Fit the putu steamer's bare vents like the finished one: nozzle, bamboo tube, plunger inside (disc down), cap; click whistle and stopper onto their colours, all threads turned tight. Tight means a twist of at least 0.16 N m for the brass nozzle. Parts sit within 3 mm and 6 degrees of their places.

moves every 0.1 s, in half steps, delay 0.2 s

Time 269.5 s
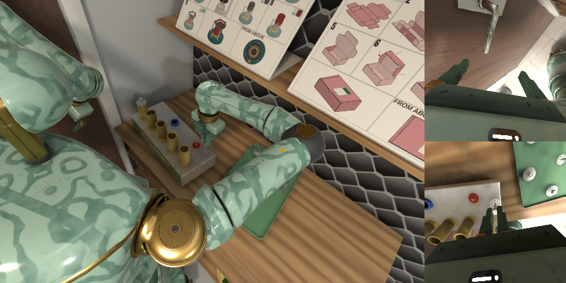C550 R503651378500600500573500432010e555588328 L396626377438575524560565453110e373539367

R416444542
R415448546
R412456550500502500500
R411468551
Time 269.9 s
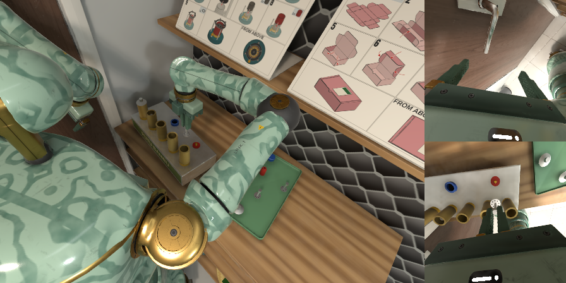C550 R487640386500600500572500431010e544581337 L396626377438575524560565453110e373539367

R415490546
R427520538
R451536525
R478536511
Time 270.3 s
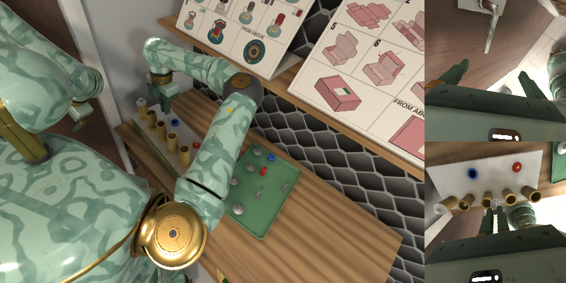C550 R469635396500600499572499430010e525576348 L396626377438575524560565453110e373539367

R496524502
R501510498
hold
hold
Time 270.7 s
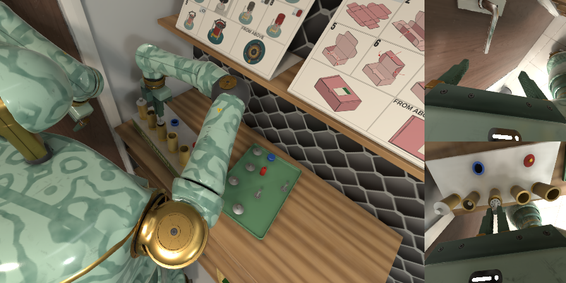C550 R464642399500600500572500430010e519581352 L396626377438575524560565453110e373539367

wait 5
R498502499
R498508499
R498516499
R498526499
R500536497
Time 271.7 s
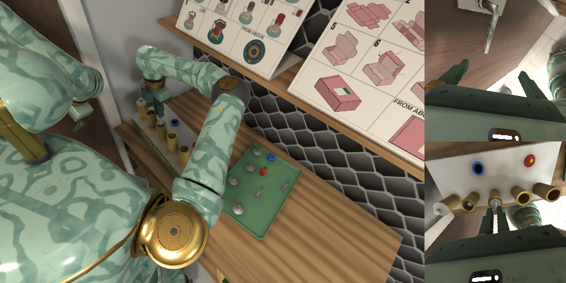C550 R464643399500600500572500430010e519581352 L396626377438575524560565453110e373539367

R501536498
R501532498
R500524500
R498516499
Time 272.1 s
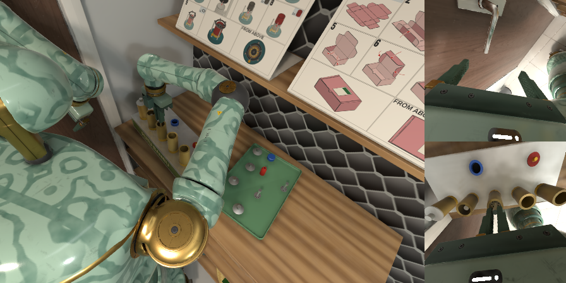C550 R464650399500600500572500430010e519585353 L396626377438575524560565453110e373539367

hold
hold
hold
R500498500500500500512
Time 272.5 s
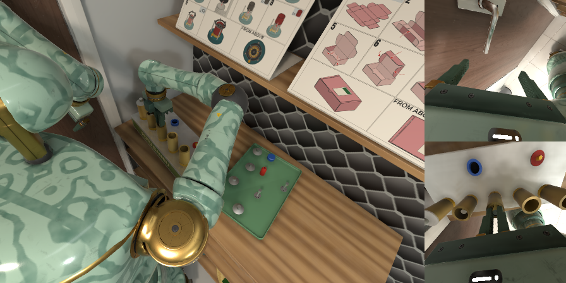C550 R464654399500600500572500430010e519588354 L396626377438575524560565453110e373539367

hold
hold
R501500498
R503488497
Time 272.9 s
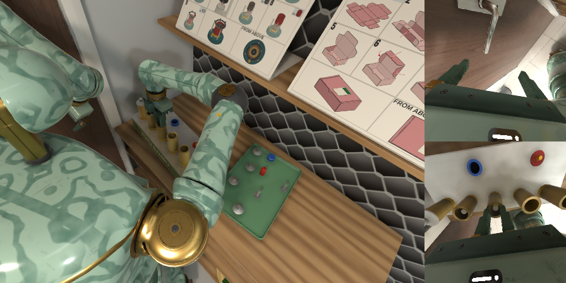C550 R464653399500600500572500430022e519588354 L396626377438575524560565453110e373539367

R509466495
R530454483
R559458466
R581472453500498500506
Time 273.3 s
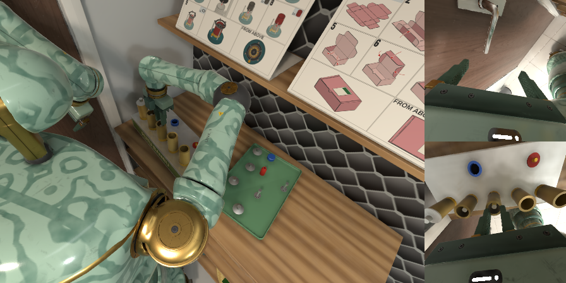C550 R467648397500600500572500430022e522584352 L396626377438575524560565453110e373539367

R592490449500496500500e589496449
R596504447e591512443
R594512446498496499500e585514438
R594516446
